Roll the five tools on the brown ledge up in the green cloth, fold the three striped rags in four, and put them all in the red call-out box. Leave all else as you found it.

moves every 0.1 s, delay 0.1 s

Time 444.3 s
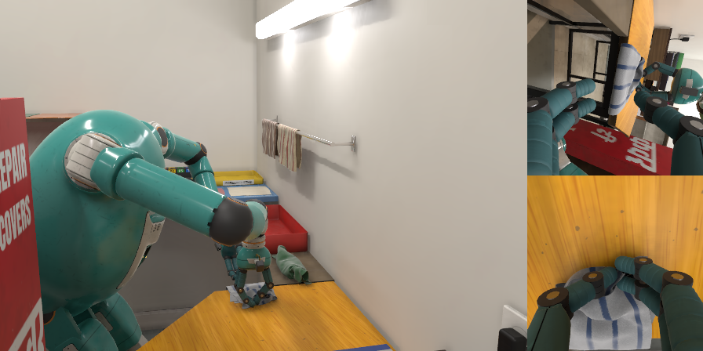C511 R495642562501600497404500472000t500493643i512509645m488508644e484569491 L484640616538534414514406469040t500529646i512471647m488472647e437567713

Rt500497502i500502501
hold
R500502500
Rt500497501m500503502
hold
Ri500501501
R500500500
Rt500502500i500498499m500500501
R500502500t500508497i500493497m500495499
Rt500514493i500489495m500490496
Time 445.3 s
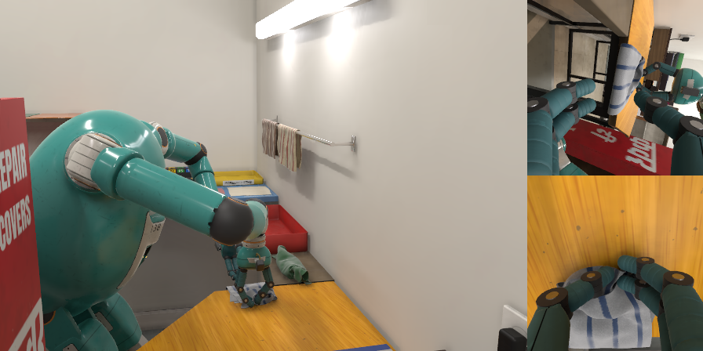C511 R495642562501600497404500472001t500492644i512510646m488509645e484569491 L484640616538534414514406469040t500529646i512471647m488472647e437567713

R500502499t500513494i500490496m500490496
hold
hold
R500501500i500496498
hold
Rt500511494
Rm500489496
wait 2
R500499500
R500496501499501500500
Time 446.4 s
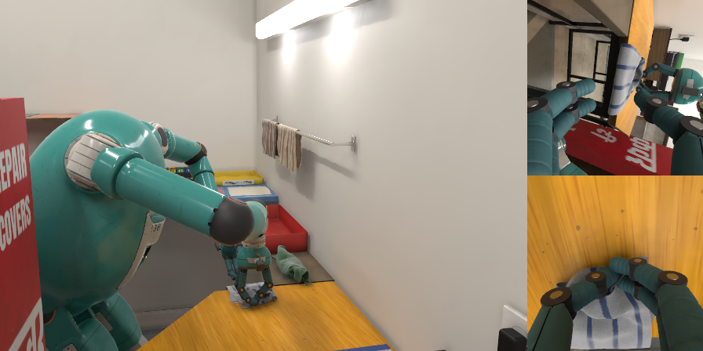C511 R495642562501600497404500472000t500495643i512502643m488508645e484569491 L484640616538534414514406469040t500529646i512471647m488472647e437567713

R500493502i500495498
R499490504498501499500
R499489504497501499500
R499489505497501499500
R499489507497501499500
